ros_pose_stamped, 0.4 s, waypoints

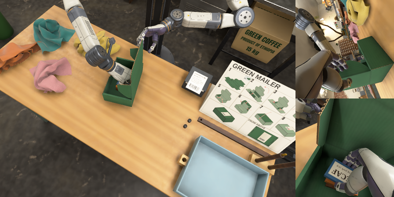R 573 -124 49, -22 8 -97, 29 96 1, 52, tips 18 12 124, 21 79 125, 4 79 125, -13 78 121, -27 75 109. L 459 -43 150, 93 -16 -32, 12 98 -13, 27, tips 15 -27 125, 21 -68 125, 4 -70 125, -12 -67 122, -27 -69 109. Base. Camera 1080 -25 884, -43 2 -90, -10 99 7
right_pose: {position: {x: 0.5731, y: -0.1236, z: 0.0490}, orientation: {x: -0.147, y: -0.982, z: -0.021, w: 0.115}}
right_gripper: {position: 0.0520}
right_thumb: {thumb_x: 0.0177, thumb_y: 0.0121, thumb_z: 0.1243}
right_index: {index_x: 0.0206, index_y: 0.0794, index_z: 0.1254}
right_middle: {middle_x: 0.0036, middle_y: 0.0788, middle_z: 0.1253}
right_ring: {ring_x: -0.0129, ring_y: 0.0781, ring_z: 0.1212}
right_little: {little_x: -0.0268, little_y: 0.0747, little_z: 0.1087}
left_pose: {position: {x: 0.4588, y: -0.0428, z: 0.1496}, orientation: {x: 0.012, y: 0.814, z: -0.088, w: 0.574}}
left_gripper: {position: 0.0269}
left_thumb: {thumb_x: 0.0153, thumb_y: -0.0273, thumb_z: 0.1245}
left_index: {index_x: 0.0211, index_y: -0.0681, index_z: 0.1253}
left_middle: {middle_x: 0.0042, middle_y: -0.0703, middle_z: 0.1255}
left_ring: {ring_x: -0.0125, ring_y: -0.0674, ring_z: 0.1217}
left_little: {little_x: -0.0272, little_y: -0.0691, little_z: 0.1089}
base: {forward: 0.0000, left: 0.0000, turn_left: 0.000}

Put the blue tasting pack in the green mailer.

right_pose: {position: {x: 0.5718, y: -0.1295, z: 0.0664}, orientation: {x: -0.147, y: -0.982, z: -0.020, w: 0.116}}
right_gripper: {position: 0.0687}
right_thumb: {thumb_x: 0.0168, thumb_y: 0.0018, thumb_z: 0.1243}
right_index: {index_x: 0.0209, index_y: 0.0901, index_z: 0.1253}
right_middle: {middle_x: 0.0036, middle_y: 0.0894, middle_z: 0.1252}
right_ring: {ring_x: -0.0129, ring_y: 0.0884, ring_z: 0.1212}
right_little: {little_x: -0.0267, little_y: 0.0912, little_z: 0.1087}
left_pose: {position: {x: 0.4690, y: -0.0197, z: 0.1548}, orientation: {x: -0.060, y: 0.860, z: -0.172, w: 0.477}}
left_gripper: {position: 0.0125}
left_thumb: {thumb_x: 0.0154, thumb_y: -0.0341, thumb_z: 0.1245}
left_index: {index_x: 0.0211, index_y: -0.0597, index_z: 0.1253}
left_middle: {middle_x: 0.0042, middle_y: -0.0617, middle_z: 0.1254}
left_ring: {ring_x: -0.0124, ring_y: -0.0588, ring_z: 0.1217}
left_little: {little_x: -0.0271, little_y: -0.0615, little_z: 0.1089}
base: {forward: 0.0001, left: -0.0002, turn_left: 0.000}
